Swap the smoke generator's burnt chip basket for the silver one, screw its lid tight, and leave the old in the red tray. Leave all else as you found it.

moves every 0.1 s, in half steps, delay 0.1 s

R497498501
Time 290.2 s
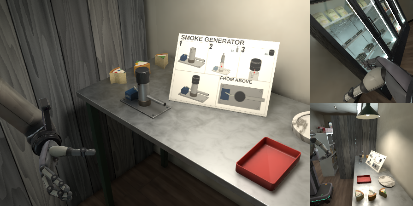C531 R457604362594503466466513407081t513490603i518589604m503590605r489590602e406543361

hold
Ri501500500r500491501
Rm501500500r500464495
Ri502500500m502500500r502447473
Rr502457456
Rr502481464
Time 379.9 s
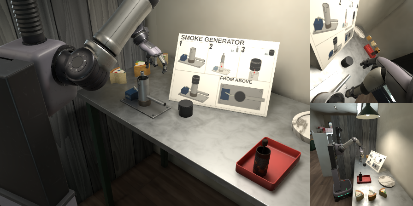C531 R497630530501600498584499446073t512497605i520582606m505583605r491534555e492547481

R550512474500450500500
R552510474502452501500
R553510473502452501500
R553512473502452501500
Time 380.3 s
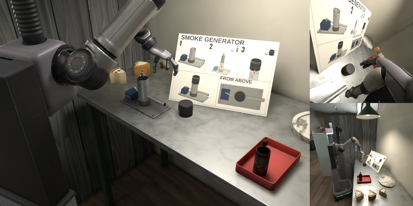C531 R506632525501600499596499473073t512497605i520582606m505583605r491534555e497546471

R550512474500450500500
R548514475500450500500
R543518477500450500500
R540522478502450501500
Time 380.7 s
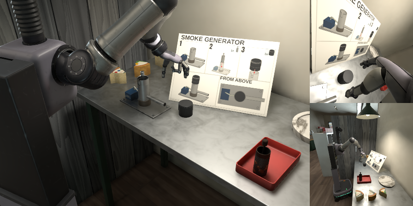C531 R515635521500600499600500502073t512497605i520582606m505583605r491534555e503547460

R536528481502452501500
R534536482500452500500
R529552484500452500500
R523564486500454500500
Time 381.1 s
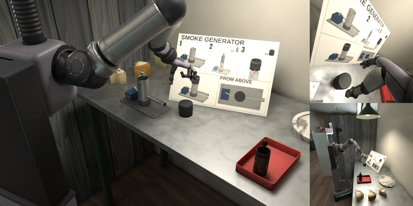C531 R521641518500600500595500530073t512497605i520582606m505583605r491534555e507551451

R515564491500462500500
R509552495500472500500
R503534499500482500500
R500520500
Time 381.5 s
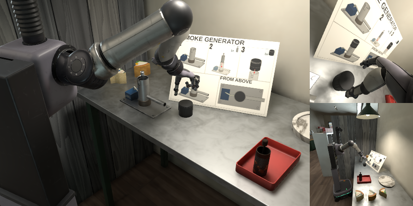C531 R523650517500600499588501547073t512497605i520582606m505583605r491534555e510556449

hold
hold
hold
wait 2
R496516498
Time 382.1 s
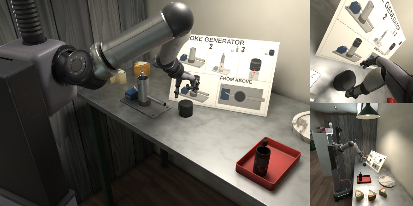C531 R524651517500600500587500549073t512497605i520582606m505583605r491534555e511557449

R497534497501500498500
R497548497e515536511
R499552497
R499550497
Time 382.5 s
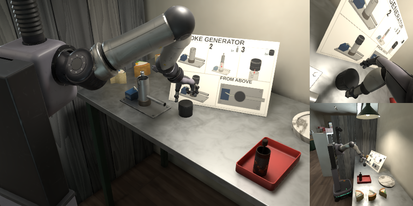C531 R523658516500600500587500548073t512497605i520582606m505583605r491534555e513562451

R498544499
R498540499
R497534501
R498524499
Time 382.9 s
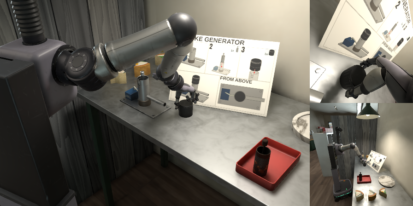C531 R524666516500600500587500548073t512497605i520582606m505583605r491534555e514566455

hold
hold
Rt500504500i500497500m500495500
Ri500496500
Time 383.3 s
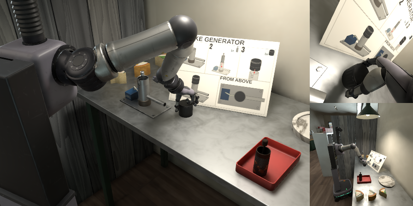C531 R524667516500600500587500548072t512497605i520582606m505582605r491534555e514567455

R497498501t500504500m500495500
Rt500504500i500497500m500495500
Rt500504500i500497500m500495500
Rt500504500i500496500m500495500
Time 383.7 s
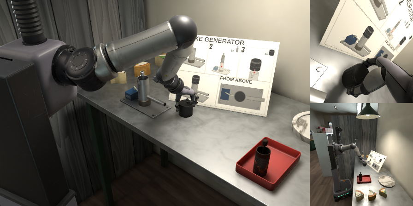C531 R524667516500600500587500548060t512503605i519577606m505575605r491534555e514567455

Rt500504500m500495500
Rt500504500i500496500m500495500
Rt500499500m500501500
Ri500496500m500501500
hold
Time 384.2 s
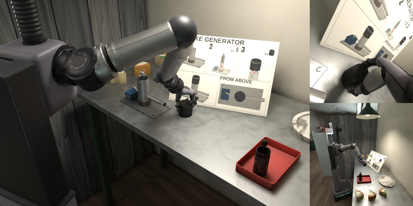C531 R524667516500600500587500548056t512504605i519572606m505573605r491534555e514567455

Rt500507500i500498500m500496500
Rt502527497i500490499m500488498r500500498
Rt504542489i499481497m500480495
Rt504545486i498477496m500478494r500500498
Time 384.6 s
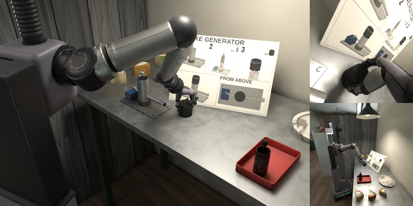C531 R524667516500600500587500549051t513508605i520571605m505571605r491534554e514567455

Rt504546484i498474495m499475493r500500498
Rm499475492r500500498
Rr500500498
Rr500500498
hold
Rr500501498
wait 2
R499498502r500501498
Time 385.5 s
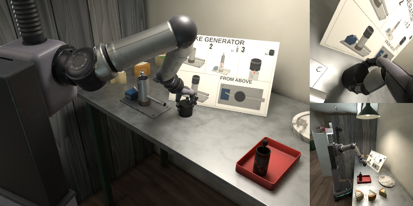C531 R524667516500600500587500548050t512508605i520571605m504571605r491535549e514567455

hold
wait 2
R496478500500496500500
R492454503500492500500
R487420505500488500500
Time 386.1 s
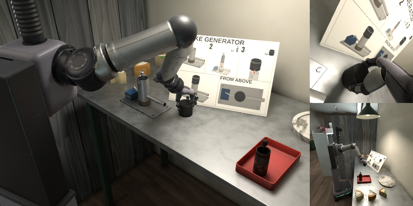C531 R524666517500600500587500549050t512508605i520571605m504571605r491536547e514565454

R484396506500486500500e479440452
R482380507500484500500
R479374508500482500500
R474372511500480500500
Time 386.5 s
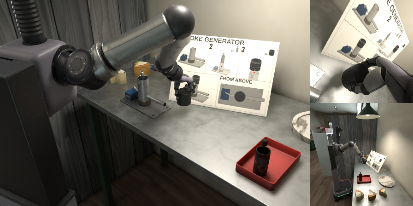C531 R521649518500600500582500557050t512508605i520571605m504571605r491536547e509554446

R467374516500478500500e452428460
R450386525500474500500e455438472
R431404534500472500500e460450487
R415430542500468500500
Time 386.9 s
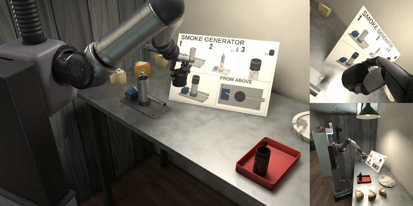C531 R515629520500600501574499567050t512508605i520571605m504571605r491536547e502543441

R403454550500464500500
R396480551500464500500
R395498553500466500500
R395508553500468500500
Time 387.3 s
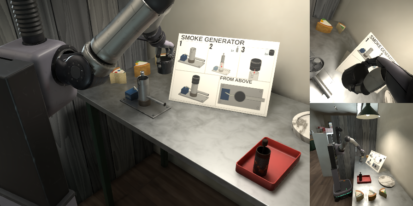C531 R499621528500600501559499580050t512508605i520571605m504571605r491536547e497538447

R400512551500470500500
R418512539500476500500
R440508529499482502500
R462504517
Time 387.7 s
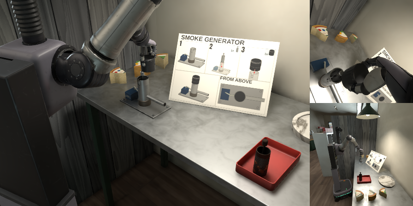C531 R484623536501600500545499589050t512508605i520571605m504571605r491536547e494537457

R478502510
R490500504502498501500i497473495r500500499
hold
hold
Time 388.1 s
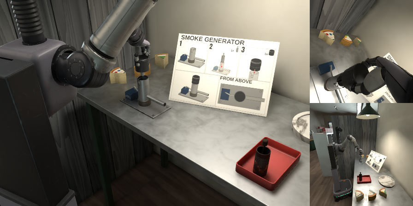C531 R480624538500600500543500590050t512508605i520571605m504571605r491536547e494537459

hold
R498514499
R496532498498500499500
R496544498
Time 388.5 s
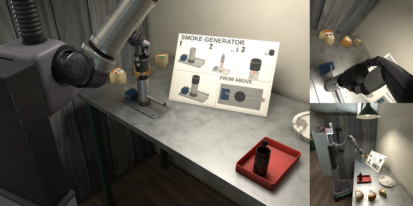C531 R480625538500600501542499591050t512508605i519571606m504571605r491536547e494538460

R498544499
R498536499
R498530499e515522515
R498524499e514520513
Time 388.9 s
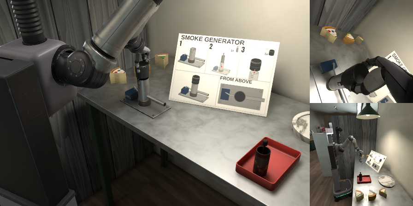C531 R480632537500600500542500591050t512508605i519571606m504571605r491536547e496541464

R497522501
hold
hold
hold
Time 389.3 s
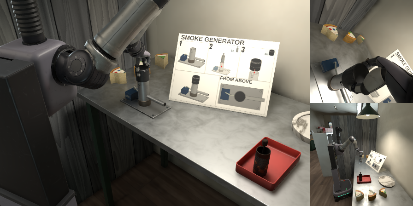C531 R480635538500600500542500591050t512508605i519571606m504570605r491536547e498543465

R498504499
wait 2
R498504499500526500500
R498504499500554500500
R498504499498590499500
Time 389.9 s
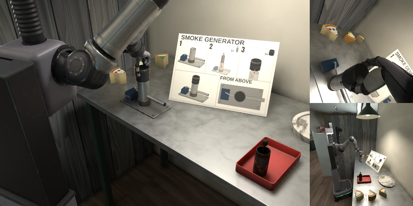C531 R480635538500600501548500587050t512508605i519571606m504570605r491536547e496543467

R498504499498614499500
R498504499498628499500
R498504499500634500500
R498502499500634500500i498474494m501476493
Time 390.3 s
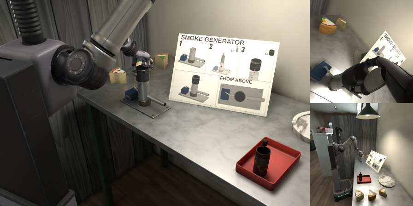C531 R480635538500600500591500541050t512508605i519571606m504570605r491536547e487542481

R496502498500636500500
R496502500498636499500
R496502500498636499500
R496502500497636501500
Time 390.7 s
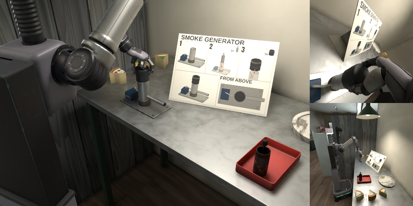C531 R480636538500600500594500465050t510507604i520570605m506570605r491536547e481548492

R496502500499634502500
R496502500499634502500
R496502500500636500500
R496502500500636500500
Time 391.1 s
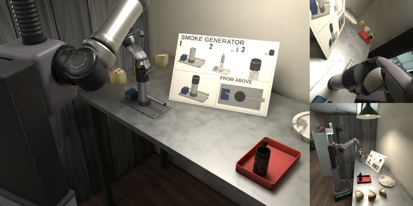C531 R480636537500600500542500409050t510507604i520570605m506570605r491536547e482555497

R497502503500636500500t508546484
R497502503500636500500e560542476
R497502503500636500500e585552454
R499502502499636502500e602562430
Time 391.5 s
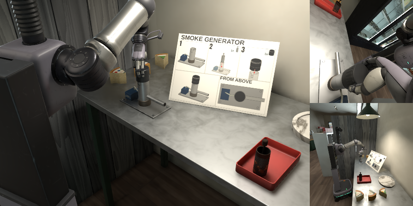C531 R480636538501600500466501406050t513507605i520570605m506570605r491536547e491562494

R500502500501636503500e600558412
R500502500501636503500e590548401
R500502500500636500500e575530395
R500502500500636500500
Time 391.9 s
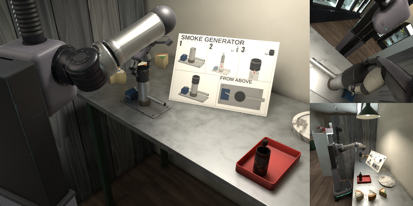C531 R480636538500600501410501457050t513507605i520570605m506570605r491536547e506570479

R500502500500638500500
R498502499501638503500
R498502499501634503500
R499500497501618503500
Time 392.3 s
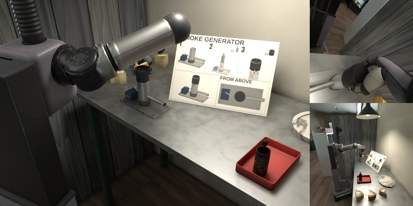C531 R480636538501600500406501533050t513507605i520570605m506570605r491536547e513567462

R499500497501598503500
R496500498502562501500
R496500498502532501500
R496500498500512500500
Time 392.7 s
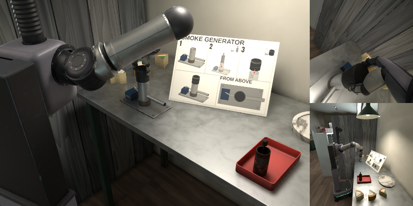C531 R480636538500600500434500575050t512507605i520570605m506570605r491536547e511560456

hold
hold
hold
Rt503525496i498487499m499487498
Rt501500500i500499500m500499500
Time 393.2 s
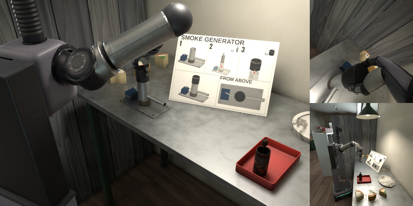C531 R480636538500600500437500577050t512507605i520570605m506570605r491536547e511559456

Rt500499500i500501500m500501500
Rt500498500i500503500m501502500
Rt500497500i500503500m501503500
R498500499t501491499i500507500m500507500r500499502
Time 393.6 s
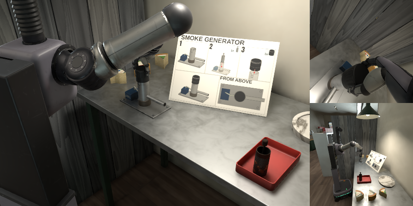C531 R480636538500600500437500577056t512504604i520573605m506573605r491536547e511559456

Rt501493500i500508500m500511500r500498505
Rt501497500i500504500m499506500r500498507
R497498501500486500500t500501500i500499500m499500500
R497498501500460500500t500503500m499496500r500500504
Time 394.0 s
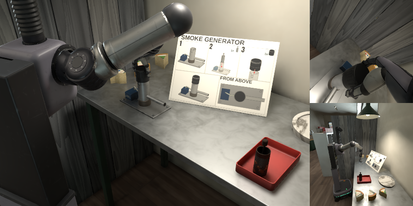C531 R480636537500600500436500577071t513498604i520580605m506582605r491534552e511560456

R500498500500428500500
R500500500500400500500
R500500500500380500500
R497498501500370500500
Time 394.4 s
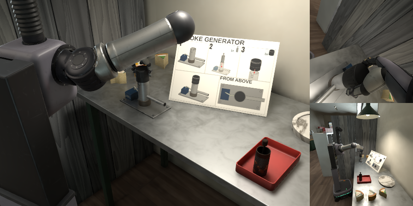C531 R481636537501600500410501544066t513500604i520578605m505578605r491534555e513568463

R495498502499364502500
R496498500499364502500
R496498500499364502500
R496498498500366500500
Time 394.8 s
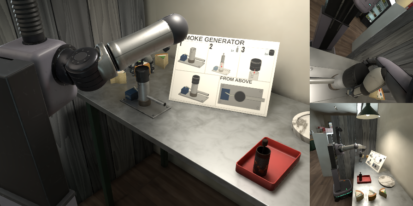C531 R481636538500600500405500468065t513500604i520578605m505578605r491534555e507572480

R496498498500366500500
R498498499500364500500
R498498499501364498500
R497498501499364497500e452474541
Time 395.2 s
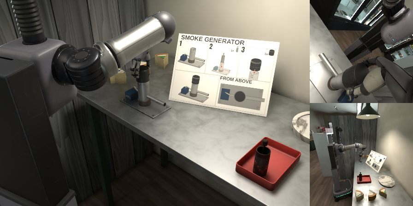C531 R480636538499600501455500410065t513500604i520578605m505578605r491534555e498573491

R496496500499366497500e451450529
R498496499499366497500e456440516
R499496497500366500500
R499498497500366500500
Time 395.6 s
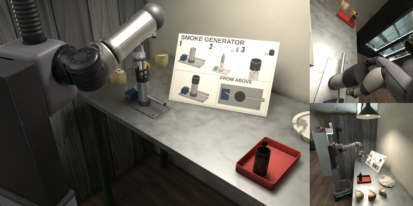C531 R480636538500600500532500405065t513500604i520578605m505578605r491534555e491564495

R499498497500366500500
R498498499500366500500
R498498499500366500500
R496498498500366500500
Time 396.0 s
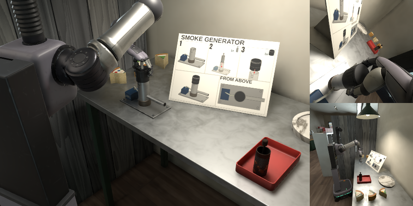C531 R481636538499600500590501455065t513500604i520578605m505578605r491534555e493558489

R496498498501366498500
R496498498501364498500
R496498498500364500500
R496498498500366500500
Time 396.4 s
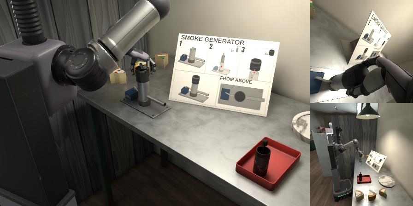C531 R481636538500600500595500532065t513500604i520578605m505578605r491534555e501555477

R496496498500376500500
R496496498501392498500
R496498500503420499500e533520434
R497498501503454499500
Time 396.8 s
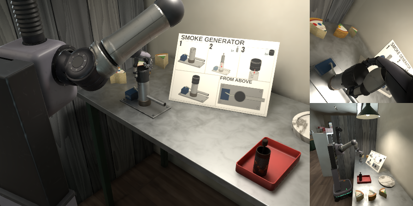C531 R480636537500600500552500586065t513500604i520578605m505578605r491534555e508557462

hold
hold
Rt500506500i500495500m500495500
hold
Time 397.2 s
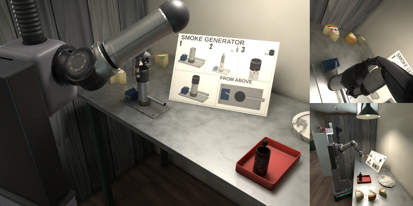C531 R480636538500600500539499592065t513500604i520578605m505578605r491534555e509558460

Rt500506500i500496500m500495500
Rt500506500i500495500m500495500
Rt500501500m500495500
Rt500508500i500497500m500497499
Rt501527497i499489500m500489498r500500498
Rt503543488i498480497m500481495
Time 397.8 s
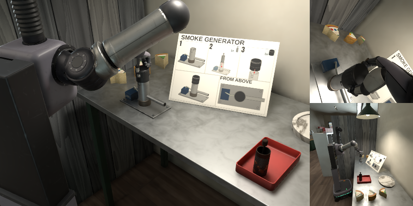C531 R480636538500600500540499592053t513506604i520572605m505572605r491534555e509558460

R497498501500514500500t504547484i498477496m500478494r500500498
R497500501498540499500t504546483i498475495m500476493r500500498
R499500502498572499500r500500498
R499500502500602500500r500500498
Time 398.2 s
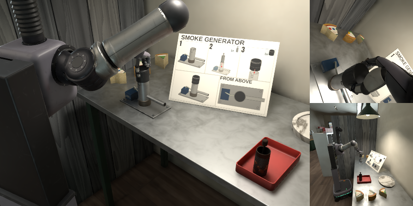C531 R480636537500600500551500586050t512509605i522571605m505572605r491534552e507556465

R499500502500620500500r500500498
R499500502500630500500e447500599
R499500502500634500500t506546482r500501498
R500500500498636499500
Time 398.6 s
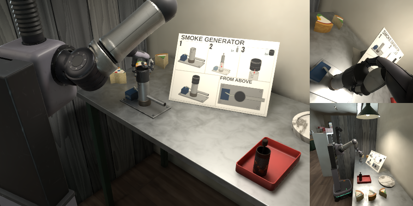C531 R480636538499600500594501535050t511508605i522571605m505571605r491534550e499555480

R500500500498636499500
R498500499498636499500t507547483i496477496r500501498
R498500499500636500500
R498500499500634500500
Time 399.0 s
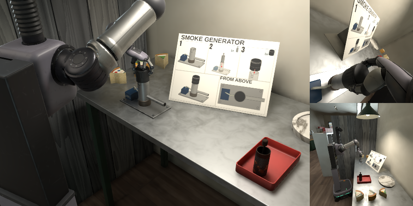C531 R480636538500600500591500458050t512508604i521571605m505571605r491535548e492559491

R498500499500634500500
R498500499500634500500
R498500499500636500500
R498500499500636500500
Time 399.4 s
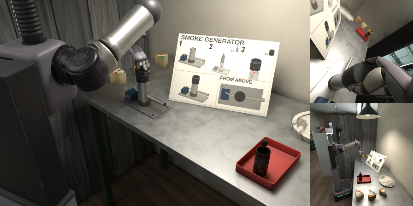C531 R480636538500600500534500406050t513508604i521571605m505571605r491536547e491565495

R498500499500634500500
R498500499500634500500
R498500499500634500500
R498500499500634500500e557512437
